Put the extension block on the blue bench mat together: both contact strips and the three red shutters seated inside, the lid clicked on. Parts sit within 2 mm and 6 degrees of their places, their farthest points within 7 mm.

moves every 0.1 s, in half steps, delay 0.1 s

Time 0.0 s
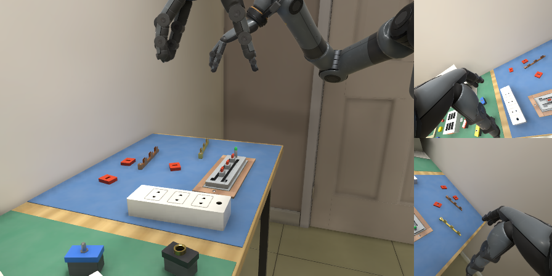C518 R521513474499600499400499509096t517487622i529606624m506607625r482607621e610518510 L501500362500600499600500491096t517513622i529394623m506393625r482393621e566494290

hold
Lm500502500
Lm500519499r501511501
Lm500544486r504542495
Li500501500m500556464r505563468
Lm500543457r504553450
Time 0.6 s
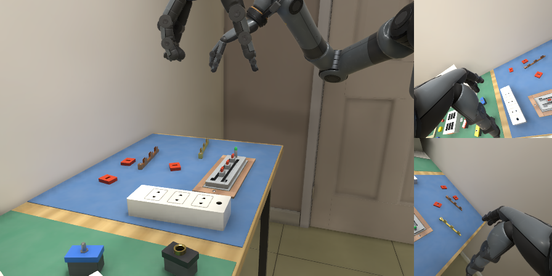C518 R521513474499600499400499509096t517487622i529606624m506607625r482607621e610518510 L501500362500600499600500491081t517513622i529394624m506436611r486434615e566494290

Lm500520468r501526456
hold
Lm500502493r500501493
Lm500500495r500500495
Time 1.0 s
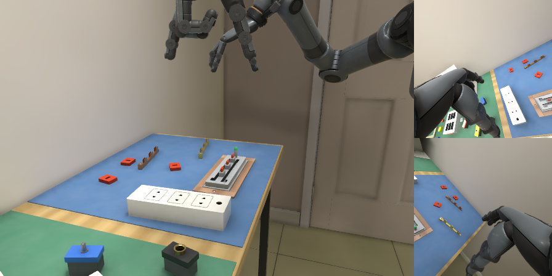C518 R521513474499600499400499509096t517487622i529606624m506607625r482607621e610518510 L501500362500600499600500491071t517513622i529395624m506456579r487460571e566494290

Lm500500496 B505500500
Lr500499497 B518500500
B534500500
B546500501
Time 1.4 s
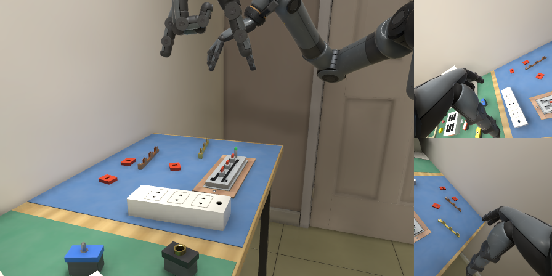C518 R515512475498600499400499509096t517487622i529606624m506607625r482607621e603518511 L495499362499600500600501491071t517513622i529395624m506456575r487460567e559494291

B550500501
B548500501
B538500500
B523500500
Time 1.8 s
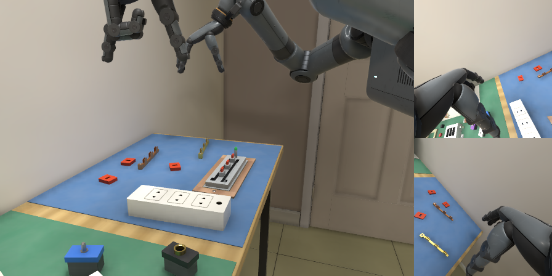C518 R493514476500600499400500509096t517487622i529606623m506607625r482607621e583518513 L473501364501600499600499492071t517513622i529395624m506456575r487460567e539494293

hold
hold
hold
hold
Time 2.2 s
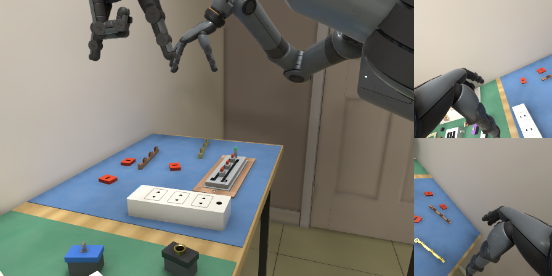C518 R492513476499600499400499509096t517487622i529606623m506607625r482607621e581518513 L472500364500600499600500491071t517513622i529395624m506456575r487460567e537494293

hold
L495512516498510501500t500498501i499506502
L496522535496520501500t500493502i499513502
L495532552494526502500t500489501i499516501
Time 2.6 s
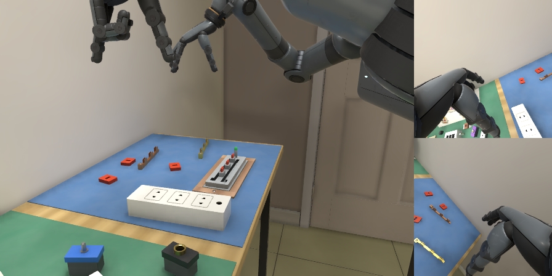C518 R492514476499600499400499509096t517487622i529606623m506607625r482607621e581518513 L471502368500600498599500484066t517511623i528401625m506456575r487460567e536496294

L492540563495532504500t500490501
L489546566495536504500t500488500i499509499
L491546566495536504500t500488500i499511500
L493544565497536503500t500488500i499512500
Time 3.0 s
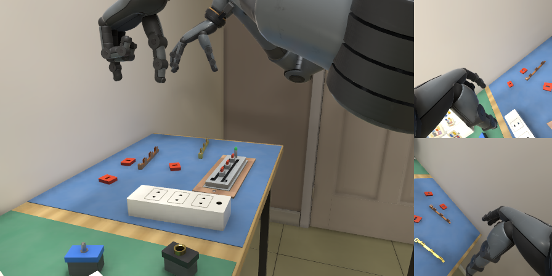C518 R492514476499600499400499509096t517487622i529606623m506607625r482607621e581518513 L469512381497600494592501460043t517496624i527416625m506456575r487460567e532500300

L493542565497536505500t500488500i499512500
L491542566495536506500t500489500i499512500
L491544566495536506500t500491500i500505500
L493544565497536505500t500492500i500505500
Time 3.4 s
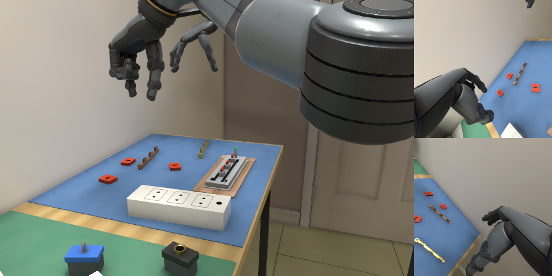C518 R492513476499600499400499509096t517487622i529606623m506607625r482607621e581518513 L467521395492599492578501437023t517483624i526430625m506456575r487460567e529503308

L493544565498534507500t500492500
L493544565498534507500t500496499i499509498m500500499r500500499
L492544563498536507500t499500500i500501500m500500501
L492544563500536506500t500498500i500502500m500500501
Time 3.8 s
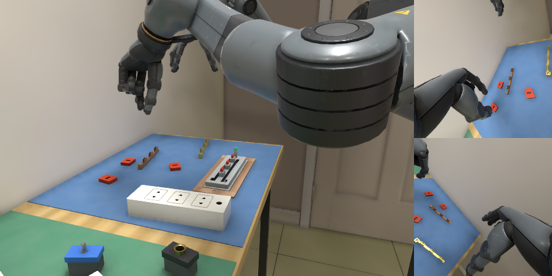C518 R492513476499600499400499509096t517487622i529606623m506607625r482607621e581518513 L466531410486599493558503419014t517477623i525436624m506456574r487460566e526507316

L491544566500536506500t500488498i499509498m500500498r500500498
L491544566500536506500t500498500i500498500m500500499r500500501
L492544563500534506500r500500501
L492544563500534506500m500500501
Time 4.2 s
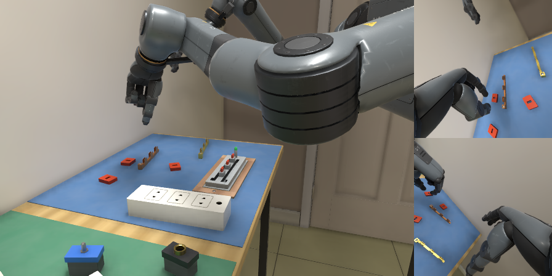C518 R492514476499600499400499509096t517487622i529606623m506607625r482607621e581518513 L464540424480598497534504406010t517473623i525435624m506456574r487460566e524509326

L492544563500536508500
L492548561500534508500
L492552555500530506500
L495548537501520504500e501504535
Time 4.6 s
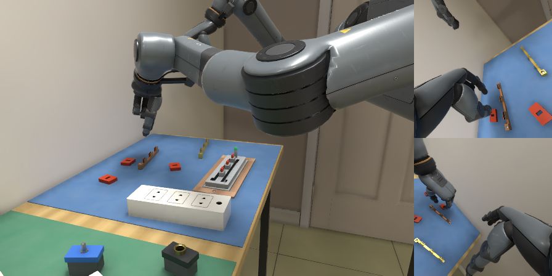C518 R492514476499600499400499509096t517487622i529606623m506607625r482607621e581518513 L462551437475597502510505401014t517475623i525433625m506456575r487460567e523510338

L498542515
L501526502501502502500
hold
hold
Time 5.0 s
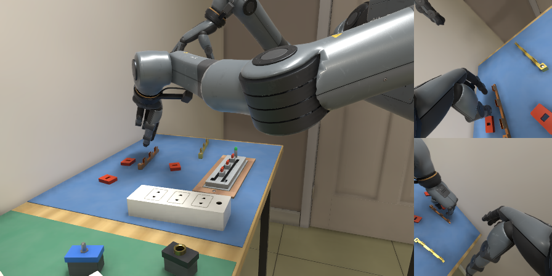C518 R492513476499600499400499509096t517487622i529606623m506607625r482607621e581518513 L461557439474597503506505400014t517475623i525433625m506456575r487460567e523511341

hold
L501518497502500499500
L501534497
L501540497
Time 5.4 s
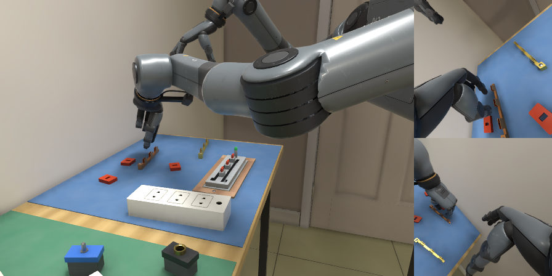C518 R492514476499600499400499509096t517487622i529606623m506607625r482607621e581518513 L462560439475597504506506400014t517475623i525433625m506456575r487460567e524513340

L502532499
L502518499
hold
L500500500
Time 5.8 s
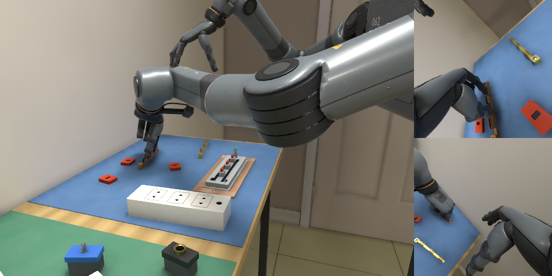C518 R492513476499600499400499509096t517487622i529606623m506607625r482607621e581518513 L462565439475597504506506400014t517475623i525433625m506456575r487460567e525515341

hold
Lt500496500i500501500
Lt500494500i500503500
L503500501
Lt500495500i500504500
L500502500t500496500i500504500
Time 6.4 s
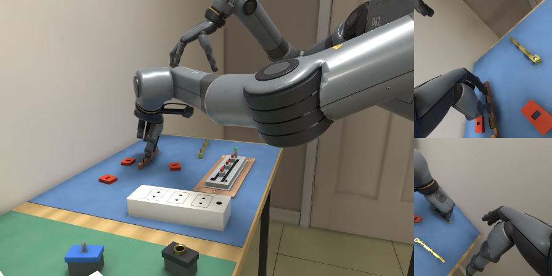C518 R492514476499600499400499509096t517487622i529606623m506607625r482607621e581518513 L462565439475597504506506400008t517470624i525435625m506456575r487460567e525515341

Lt500496500
L500500500t500500499i500499500
Lt501497499i500503499r500500499
L500498500t501493498i499507498m500500497r500500497
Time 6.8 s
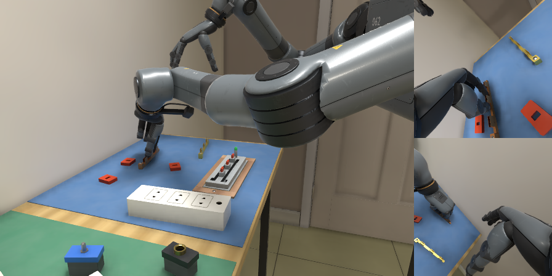C518 R492513476499600499400499509096t517487622i529606623m506607625r482607621e581518513 L462565439475597504506506400005t517468623i525436625m506456575r487460567e525515341

L500482500t501490497i499510497
L502462499m500500497r500500497
L505438496m500500497r500500497
L514424491500502500500m500500497r500500497
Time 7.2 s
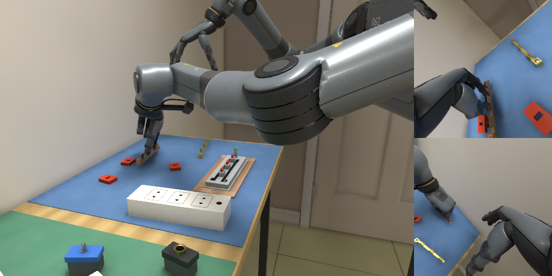C518 R492514476499600499400499509096t517487622i529606623m506607625r482607621e581518513 L462560439475597504506506400003t516466623i525438624m506456571r487460563e524513339

L541438477500504500500m500500497r500500497
L570462462500506500500m500500497r500500497
L589486449500508500500e518510415
L595496448502508499500t503492498m500500497r500499497
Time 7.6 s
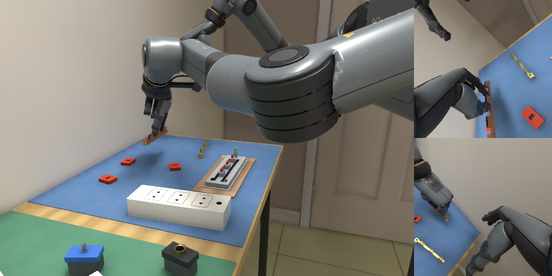C518 R492514477499600499400499509096t517487622i529606623m506607625r482607621e581518513 L473548433474596505502506400003t516466623i525438624m506456568r487460560e525512326

L597502447501508497500
L595502448499508498500i499509497m500500497
L595502448499508498500m500499498r500499499
L593504450499508498500
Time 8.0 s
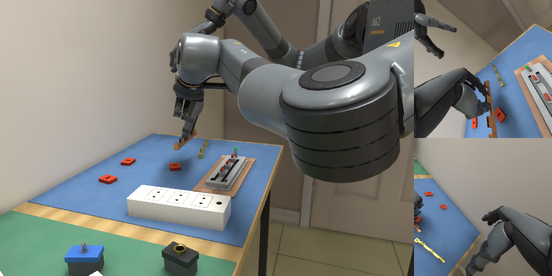C518 R492514476499600499400499509096t517487622i529606623m506607625r482607621e581518513 L493548422474596507497507400003t516467623i525438624m506456565r487459557e533515309

L577518459499508498500
L556532470499506498500
L531542484
L509538495
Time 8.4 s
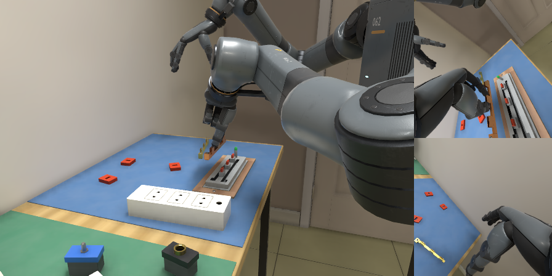C518 R492513476499600499400499509096t517487622i529606623m506607625r482607621e581518513 L508553414475596509492507401004t517467623i525438624m506455564r487458557e539518301

L502524499
L500508500
hold
hold
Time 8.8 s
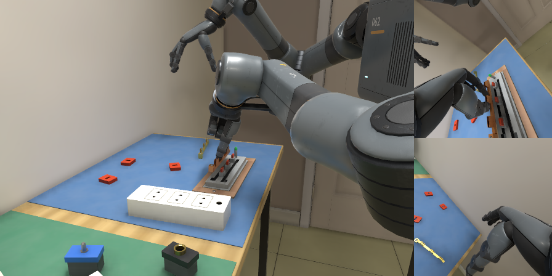C518 R492514476499600499400499509096t517487622i529606623m506607625r482607621e581518513 L508557414476597509492507401004t517467623i525438624m506455564r487458557e540519300

L501504497501502497500
L503508495503502497500
L503510495
L505510496
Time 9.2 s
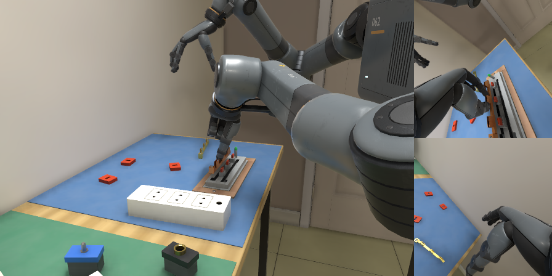C518 R492514476499600499400499509096t517487622i529606623m506607625r482607621e581518513 L508558413477597510491508401004t517467623i525438624m506455564r487458557e541520300

L503512497
L502510499
L500510500
L500508500
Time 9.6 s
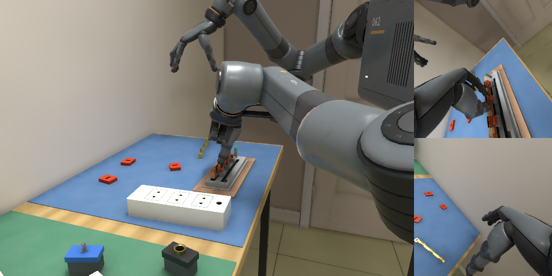C518 R492514476499600499400499509096t517487622i529606623m506607625r482607621e581518513 L509560413477597510491508401004t517467623i525438624m506455564r487458557e542521299

L500508500
L500508500
L500508500
L500510500
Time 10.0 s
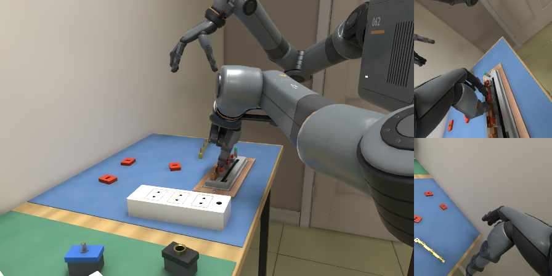C518 R492513476499600499400499509096t517487622i529606623m506607625r482607621e581518513 L509562413477597510491508401003t516467623i525438624m506455564r487458557e542521299

hold
hold
hold
L500500500499500498500t501494499i499507498
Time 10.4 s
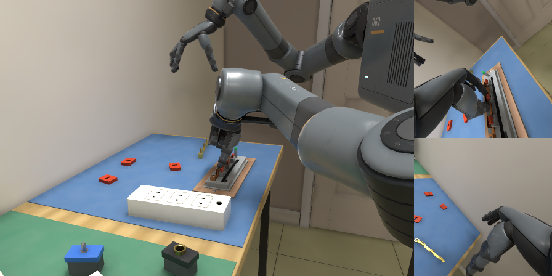C518 R492514476499600499400499509096t517487622i529606623m506607625r482607621e581518513 L509563413477597510491508401003t516467623i525438624m506455564r487458557e542522299

L500498500499500496500t501498499i500502499
L498494501498500494500t500501500i500499500
L498492501497502490500t500501500i500499500
L497490503493508490500t500502500i500498500
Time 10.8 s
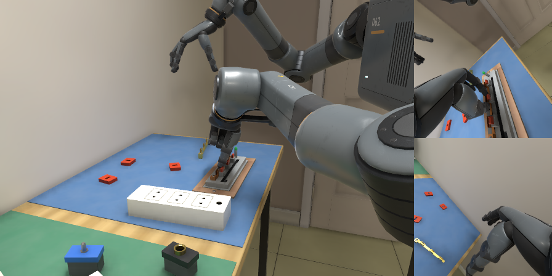C518 R492514476499600499400499509096t517487622i529606623m506607625r482607621e581518513 L509562413480598509491507401006t516468623i525437624m506455564r487458557e541520300

L498488507491514490500
L497486503493512490500t500503500m500501502r500501502
L496486495494504487500t500503500m500500506r500501505
L493490483493500485500i500499500m500500506r500501505
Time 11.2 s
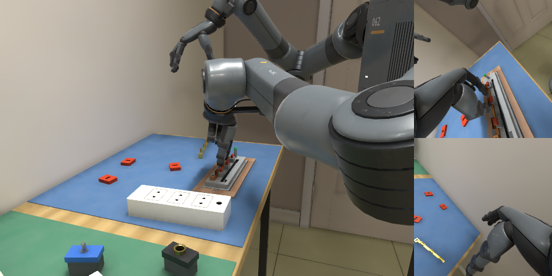C518 R492514477499600499400499509096t517487622i529606623m506607625r482607621e581518513 L508560413489599505484503401008t516470623i525435624m506456565r487458558e536516304

L488494476493500485500t501502500m500500506r500501506
L489502478496500487500m500500505r500501505
L494506487497500490500m500501505r500501504
L496508493
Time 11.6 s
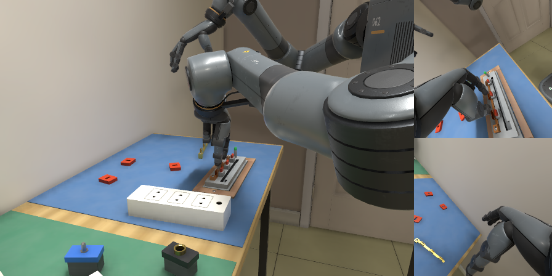C518 R492514476499600499400499509096t517487622i529606623m506607625r482607621e581518513 L507559409499600501485501401011t517473623i525435624m506456572r487460565e535514303

L499510498499500498500r500500501
L500512500
L500514500
R500500500 L500516500t499500501
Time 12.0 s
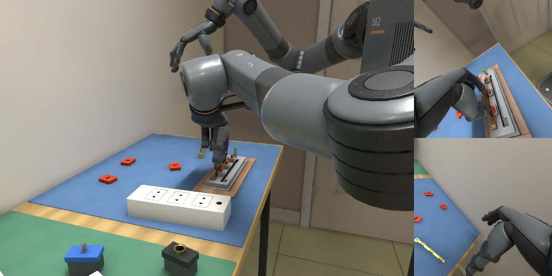C518 R492513476499600499400499509096t517487622i529606623m506607625r482607621e581518513 L507561408500600500485500401011t517473623i525435624m506456575r487460566e536515304

L500518500i500499500
Lt500496500i500503500m500500499
Lt500492498i499507498m500500497r500500497
Lt500490498i499509498
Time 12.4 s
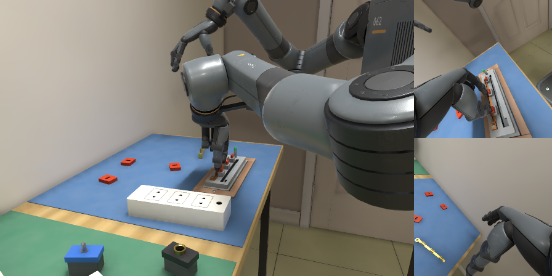C518 R493513476499600499400499509096t517487622i529606623m506607625r482607621e581518513 L507561409500600500485500401010t517473623i525435624m506456574r487460566e535515304

Lt501492498i500505498m500500497r500500497
L501516502t500494499i500501500m500500497r500500498
L501506502t500497500i500497501m500500499r500500499
L501490502t500503501i501493502m500500502r500500502
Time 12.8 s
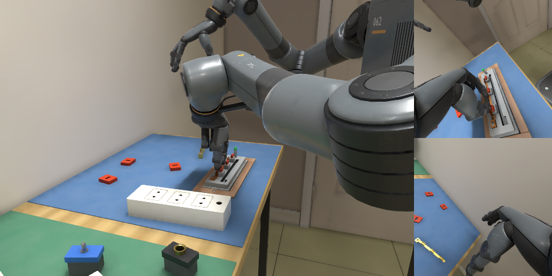C518 R492513476499600499400499509096t517487622i529606623m506607625r482607621e581518513 L507561408500600499485499401002t517468622i525442623m506456570r487460563e535515304

L500466506t500507501i501491502m500500505r500500504
L497444518503498501500t500507501r500500504
L491450551500494500500e470480539
L484470584500490500500e459488571
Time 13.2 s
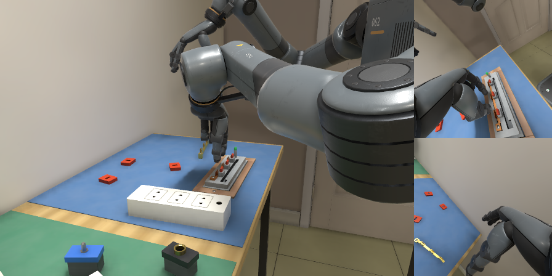C518 R492513476499600499400499509096t517487622i529606623m506607625r482607621e581518513 L506554411500600500486500401012t517474623i525433625m506456575r487460566e532512308

L480488605500488500500
L479498609500486500500
L479500609501486502500
L479500609501486502500
